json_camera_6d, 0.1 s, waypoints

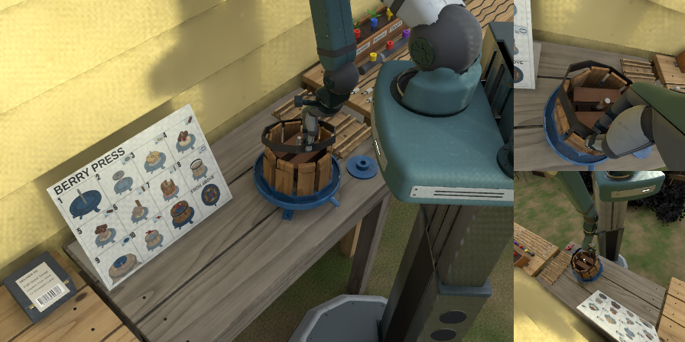R 126 -63 1323, -11 91 41, -15 -42 89, 0, tips 15 40 124, 16 54 126, 6 45 62. Base. Camera 1153, -1 -68 -73
{"arm": {"position": [0.126, -0.063, 1.323], "rotation": [-0.983, -0.033, -0.182, -0.151, -0.420, 0.895], "gripper": 0.000, "thumb": [0.015, 0.040, 0.124], "index": [0.016, 0.054, 0.126], "middle": [0.006, 0.045, 0.062]}, "base": [0.000, 0.000, 0.000]}

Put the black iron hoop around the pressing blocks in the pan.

{"arm": {"position": [0.125, -0.060, 1.322], "rotation": [-0.980, -0.043, -0.195, -0.157, -0.438, 0.885], "gripper": 0.000, "thumb": [0.016, 0.050, 0.121], "index": [0.019, 0.041, 0.121], "middle": [0.006, 0.045, 0.063]}, "base": [0.000, 0.000, 0.001]}
